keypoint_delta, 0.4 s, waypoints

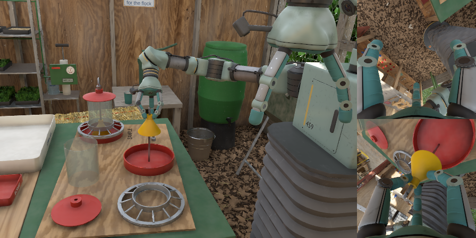R -89 411 1035, 4 81 -59, 89 24 39, 29, tips 0 -18 146, 29 17 147, -12 11 146. L 183 149 444, 0 100 0, -15 0 99, 142, tips 0 82 147, 71 -41 147, -71 -41 147. Base. Camera 616, 2 37 93, 100 -5 0

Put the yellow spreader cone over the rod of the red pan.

R500590500514504505487497493t500508497i500500500m506491496 L500500500500500500500500500 B500500500
